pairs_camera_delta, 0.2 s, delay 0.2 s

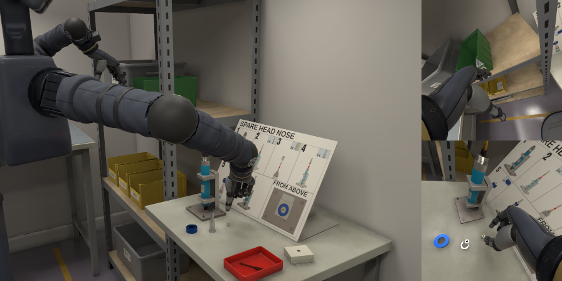R 55 188 1131, -20 94 28, 23 -23 94, 12, tips 15 28 124, 15 66 125, 6 44 74, -10 40 66, -22 39 59. L -360 -195 1366, 1 97 24, -71 18 -68, 96, tips 15 12 123, 21 -106 124, 4 -106 125, -13 -107 122, -28 -104 102. Base. Camera 532, -1 -97 -25

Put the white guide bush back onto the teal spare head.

R: position x=+0 y=+27 z=+7 rotation rx=+0.1 ry=+0.2 rz=-0.2 grip=-1 thumb thumb_x=+0 thumb_y=+0 thumb_z=+0 index index_x=+0 index_y=+0 index_z=+0 middle middle_x=+0 middle_y=+0 middle_z=+0 ring ring_x=+0 ring_y=+0 ring_z=+0 little little_x=+0 little_y=+0 little_z=+0 | L: position x=+0 y=+0 z=+0 | base forward=+0 left=+0 turn_left=+0.0
